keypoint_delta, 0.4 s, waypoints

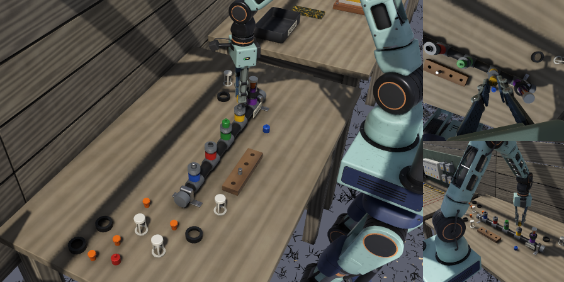R 81 856 1216, 0 100 0, -22 0 98, 21. Base. Camera 1004, -1 65 76, 100 1 0

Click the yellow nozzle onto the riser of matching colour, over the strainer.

R500503501494500519503500478 B500500500
